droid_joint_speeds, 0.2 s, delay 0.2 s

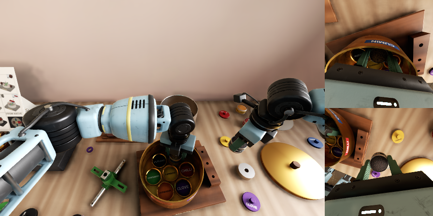R joints 116 62 -99 125 -93 78 -158, 418 -252 153, 10 10 -99, 66 -75 -1, 48. L joints 98 5 -94 89 77 -85 67, 426 -52 55, 0 0 -100, -32 -95 0, 48. Torso joints 455. Base. Head 0 44. Camera 166 0 555, 72 0 -69, 0 -100 0

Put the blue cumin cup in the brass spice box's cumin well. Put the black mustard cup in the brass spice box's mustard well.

[0.00, -0.01, 0.00, 0.00, 0.00, 0.00, 0.01, 0.65, 0.01, 0.00, 0.01, 0.00, 0.01, -0.01, 0.00, 0.43, 0.000, 0.000, 0.000, 0.00, 0.00, 0.00]
